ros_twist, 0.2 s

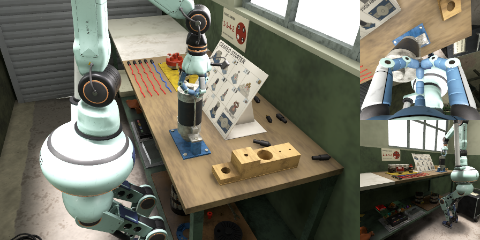R 265 -97 1021, 0 0 -100, -84 -54 0, 4, tips 0 -10 133, 9 5 133, -9 5 133. Base. Camera -69 -933 1509, 26 79 -55, 95 -31 0

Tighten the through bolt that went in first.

twist: {linear: {x: 0.000, y: 0.000, z: 0.000}, angular: {x: 0.00, y: 0.00, z: -0.14}}
gripper: {position: 0.010}
thumb: {thumb_x: 0.000, thumb_y: 0.000, thumb_z: 0.000}
index: {index_x: 0.000, index_y: 0.000, index_z: 0.000}
middle: {middle_x: 0.000, middle_y: 0.000, middle_z: 0.000}
cmd_vel: {linear: {x: 0.000, y: 0.000}, angular: {z: 0.00}}
